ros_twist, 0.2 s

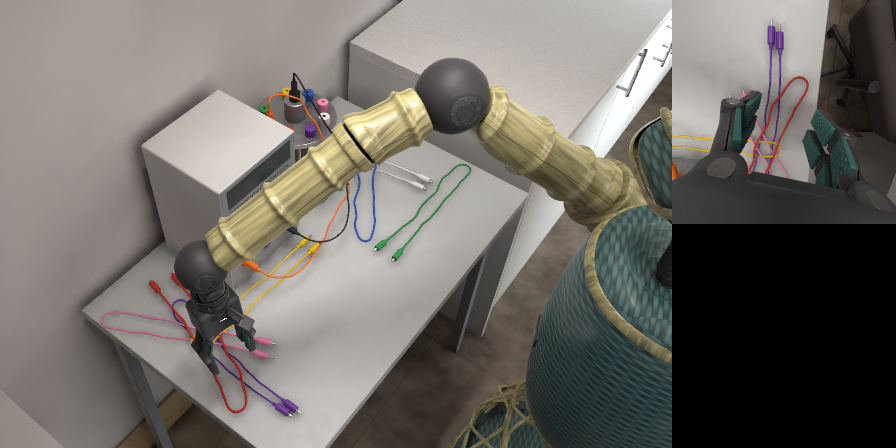R 739 220 121, -12 5 -99, 55 83 -2, 66. Base. Camera 357 805 1283, 19 -62 -76, -95 -31 2

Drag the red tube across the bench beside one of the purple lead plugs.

twist: {linear: {x: 0.019, y: 0.111, z: -0.153}, angular: {x: -0.13, y: -0.20, z: -0.62}}
gripper: {position: 0.066}
cmd_vel: {linear: {x: 0.000, y: 0.000}, angular: {z: 0.00}}
